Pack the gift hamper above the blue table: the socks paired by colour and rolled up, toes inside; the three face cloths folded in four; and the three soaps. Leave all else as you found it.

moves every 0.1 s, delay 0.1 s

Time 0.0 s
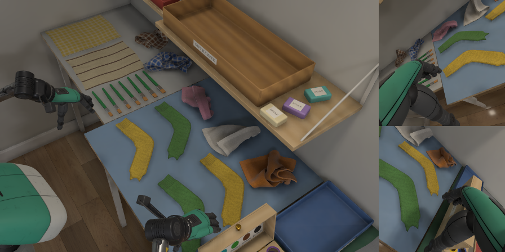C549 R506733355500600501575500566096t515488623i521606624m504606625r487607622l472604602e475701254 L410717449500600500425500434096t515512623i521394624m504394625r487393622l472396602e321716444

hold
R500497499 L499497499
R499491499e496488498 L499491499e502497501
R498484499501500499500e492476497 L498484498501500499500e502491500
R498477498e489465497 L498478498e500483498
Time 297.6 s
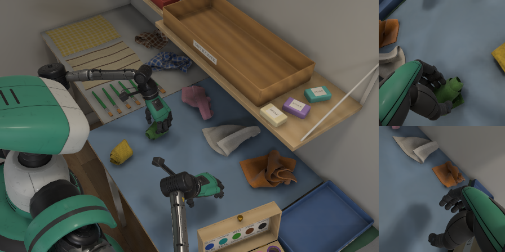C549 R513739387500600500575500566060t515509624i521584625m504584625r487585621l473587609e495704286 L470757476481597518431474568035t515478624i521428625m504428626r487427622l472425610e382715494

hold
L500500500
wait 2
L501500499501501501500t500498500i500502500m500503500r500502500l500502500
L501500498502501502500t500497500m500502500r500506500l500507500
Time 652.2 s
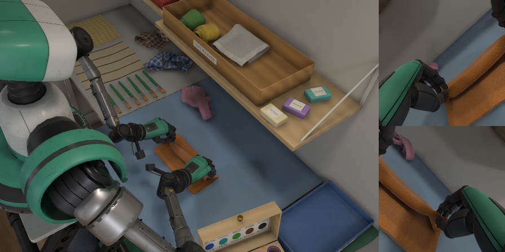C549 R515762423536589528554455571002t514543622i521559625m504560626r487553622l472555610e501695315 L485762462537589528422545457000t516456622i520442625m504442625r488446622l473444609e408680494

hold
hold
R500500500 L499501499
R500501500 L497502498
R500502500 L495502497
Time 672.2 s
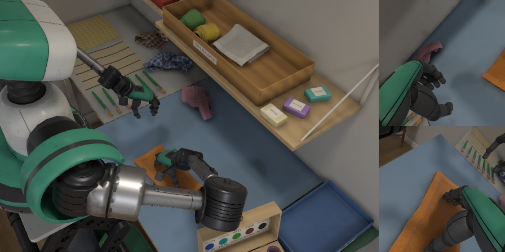C549 R484766425499600500437500578096t515488623i521606624m504606625r487606622l473601604e520670342 L463744480500600499407500464040t515481624i521425625m504425625r488425621l472422609e371656502

R500502500
R500502500t500503501i500495502m500499501r500495500l499500500
Rt500508502i500492502m500497500r500492500l499498501
Rt500513504i500490503m500496501
Rt500514503i500490501m500494500r500496500l500499501
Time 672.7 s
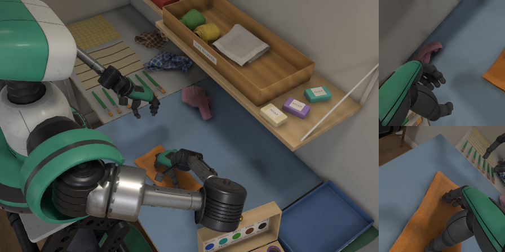C549 R484767426499600501437499578096t515490624i521602625m504605625r487601622l472599605e520670342 L463744480500600499407500464040t515481624i521425625m504425625r488425621l472422609e371656502

Rt500512502r500497500l500499500
R500503499t500511502i500493500m500496500
Rt501517502i500491501m500495501r500497500l500499501
R500502499i500491501m500495501
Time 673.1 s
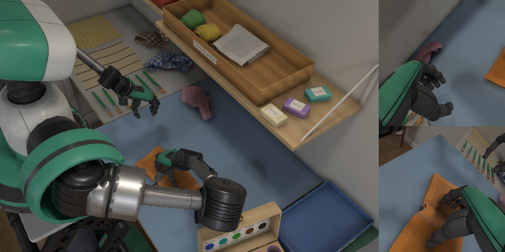C549 R484767426499600500437499578080t515502626i520594626m504600625r487597622l473596606e520670342 L463744480500600499407500464040t515481624i521425625m504425625r488425621l472422609e371656502

Rt501515500i500492500m500495500r500498500l500499501
Rt501511500i500494500r500498500l500498501
R500502499t501510499i500494500m500497500r500497500l500497501
Rt501509498i500494500m500496500r500496500l500497501
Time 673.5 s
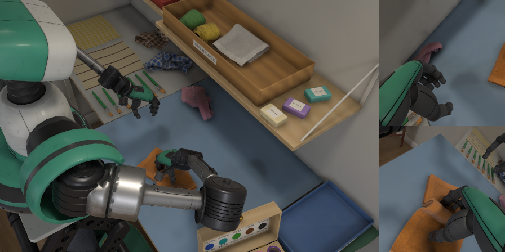C549 R484767426500600500437500578061t515514627i520586627m505594625r487594622l473595607e520670342 L463744480500600499407500464040t515481624i521425625m504425625r488425621l472422609e371656502

Rt501508498l500498501
Rt501507498i501494499m500495500r500496500l500497501
Rt501514495i501484497m500484499r500491500l500491501
Rt500507497i501487498r500487500l500487501
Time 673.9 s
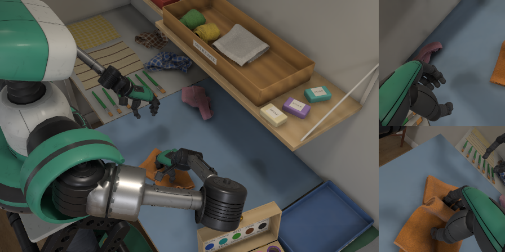C549 R484767426500600500437500578049t516522625i520581626m505590625r487590622l473592608e520670342 L463744480500600499407500464040t515481624i521425625m504425625r488425621l472422609e371656502

Rt500501499i500493499m499492499l500491500
Rt499489502i500506501m499502501r500499500l500500501
Rt499481502i500514501m500508501r500507500l500507500
Rt499481501i500515501m500509501r500508500l500505500
